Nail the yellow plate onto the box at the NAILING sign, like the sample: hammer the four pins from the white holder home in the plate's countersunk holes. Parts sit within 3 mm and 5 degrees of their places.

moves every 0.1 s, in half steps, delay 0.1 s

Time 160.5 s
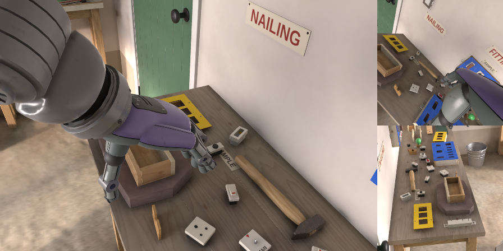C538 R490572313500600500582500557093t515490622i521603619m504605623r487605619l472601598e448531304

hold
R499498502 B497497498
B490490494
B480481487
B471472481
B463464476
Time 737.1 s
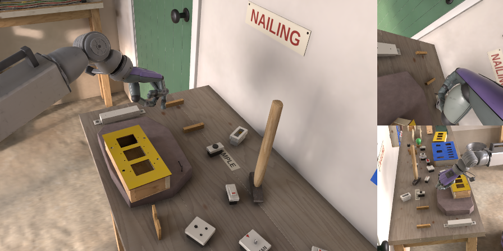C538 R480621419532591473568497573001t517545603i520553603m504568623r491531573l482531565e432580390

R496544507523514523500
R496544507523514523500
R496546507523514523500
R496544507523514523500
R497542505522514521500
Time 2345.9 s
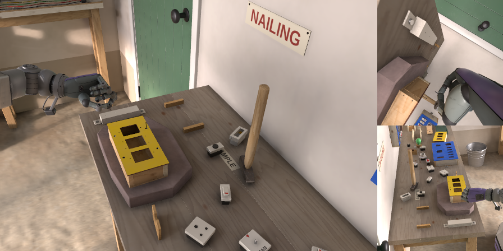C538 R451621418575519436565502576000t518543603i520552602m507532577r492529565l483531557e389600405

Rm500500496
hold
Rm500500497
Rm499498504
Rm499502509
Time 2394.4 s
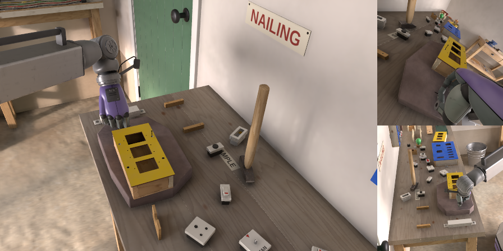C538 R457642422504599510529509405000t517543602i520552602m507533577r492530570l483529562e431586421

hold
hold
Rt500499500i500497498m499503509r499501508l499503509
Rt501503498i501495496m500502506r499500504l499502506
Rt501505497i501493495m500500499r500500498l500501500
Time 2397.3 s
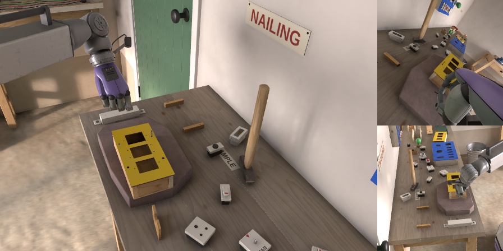C538 R458626422502600507552505415000t518542603i521551602m507532570r492528565l483531557e427573418

R503478495496460499500
R503480495496460499500
R501480496496460499500
R501480496496460499500
R501482496497460498500
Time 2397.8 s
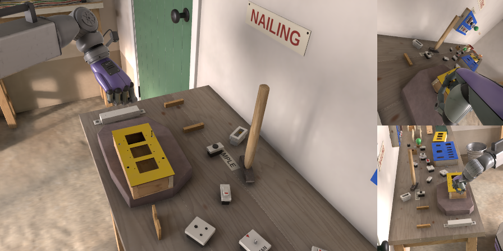C538 R458621421500600502579502438000t518542603i521551602m507532570r492528565l483531557e422569412

R501484496498460499500
R498488496498458499500
R498490496500458500500
R498492496500458500500
R499490494500460500500
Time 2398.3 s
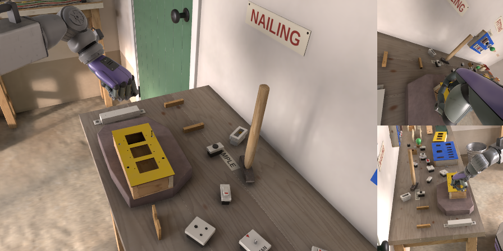C538 R458618421500600500595500470000t518542603i521551602m507532570r492528565l483531557e418567404

R499492494501460498500
R499492494503460499500
R498492496502458501500
R498490496500458500500
R498490496497460498500
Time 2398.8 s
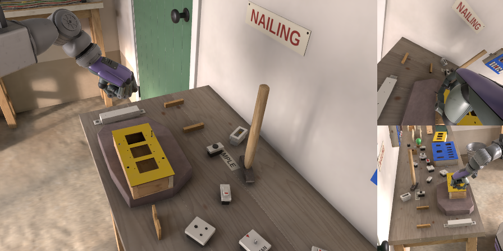C538 R458616420500600500600500505000t518542603i521551602m507532570r492528565l483531557e417565394

R496492495492462495500
R496492495484468492500
R496492495477472487500
R495492497472476484500
R493494496469480482500
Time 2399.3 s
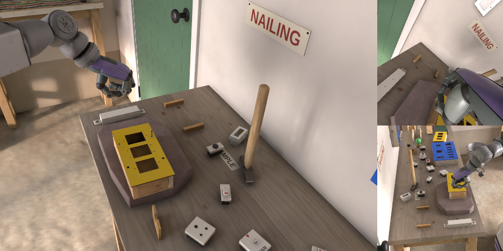C538 R457614419506599490594498535000t518542603i521551602m507532570r492528565l483531557e416564390

R493494496469482482500
R494496494469482482500
R494496494469482482500
R493496496467482481500
R494496494469482482500
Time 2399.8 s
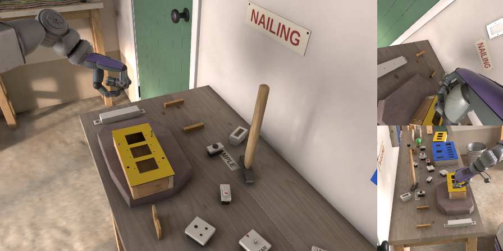C538 R457613418525591466586495551000t518542603i521551602m507532570r492528565l483531557e410566395

R494496494470480480500
R494496494470482480500
R494498494467482481500
R493504496468484479500
R495510497469486477500
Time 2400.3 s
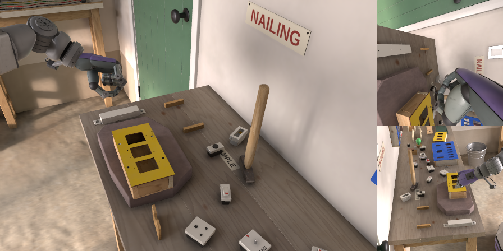C538 R456612416545573449576498565000t518542603i521551602m507532570r492528565l483531557e403571398

R494516498469490475500
R497522498470492473500
R497524498471492471500
R498524499471492471500
R498524499471492471500
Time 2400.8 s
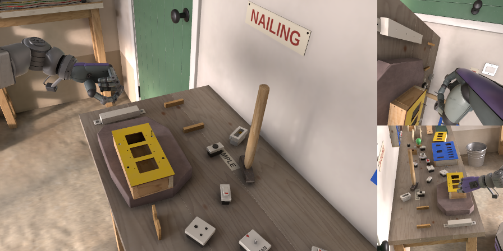C538 R456616416564546438569501572000t518542603i521551602m507532570r492528565l483531557e397584402

R498524499472492474500
R497520498477494477500
R498516499480496482500
R499508497489498491500
hold
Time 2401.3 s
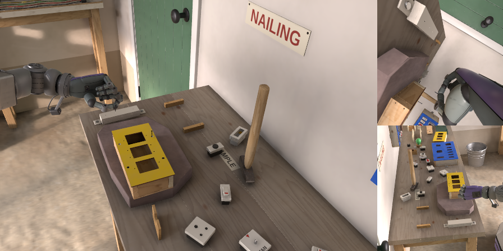C538 R455620416574517435565503576000t518542603i521551602m507532570r492528565l483531557e393599404

R499498497
hold
hold
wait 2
Rt502511493i502489491m500500501r499501498
Rt502512492l500500501
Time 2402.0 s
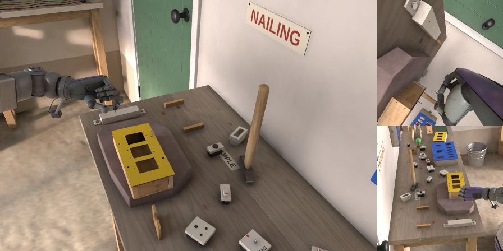C538 R455620416575515435565503576000t518542603i521551602m507532570r492528565l483531557e393601404

Rm500500502r500501499l500500502
hold
Ri503488490
hold
Rt502513491i503487489
Rm499500506
Rm500503510
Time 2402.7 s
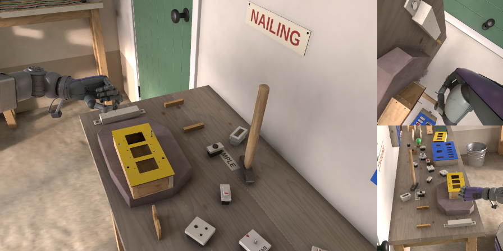C538 R455620416575515435565503576000t517543603i520551602m507532572r492529565l483531558e393601404

Rm499503510
Rm500504510
Rm499505509
Rm500505509
Rm499506509
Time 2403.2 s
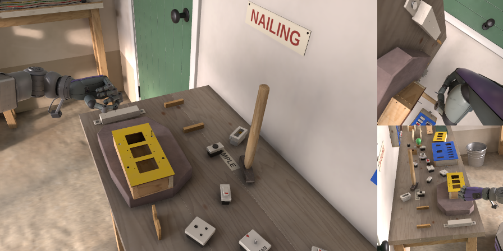C538 R455620416575515435565503576000t517543603i520551602m506536586r492529565l483531558e393601404

Rm500507509
Rm499507509
hold
hold
Rm501494500
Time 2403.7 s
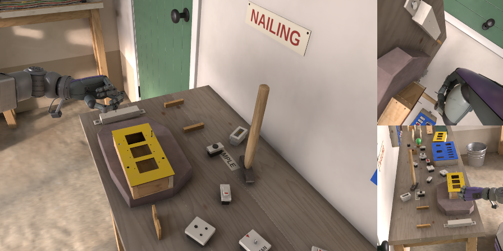C538 R455620416575515435565503576000t517543603i520551602m505545598r492529565l483531558e393601404

Rm501507507
Rm500508508
Rm500509508
Rm500506506
Rm500504505
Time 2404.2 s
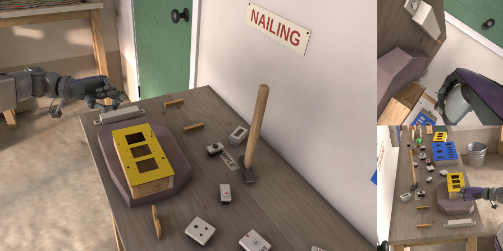C538 R455620416575515435565503576000t517543603i520551602m505551606r492529565l483531558e393601404

Rm500504504
Rm500503504
hold
hold
Rm500494500
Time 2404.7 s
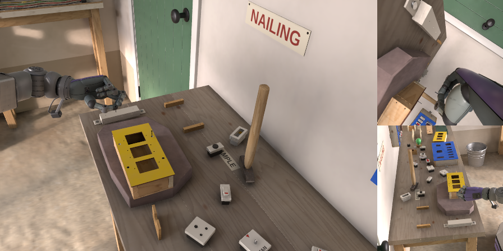C538 R455620416575515435565503576000t517543603i520551602m505556613r492529565l483531558e393601404

Rm500494500
Rm500494500
Rm500494500
Rm500494500
Rm500494499
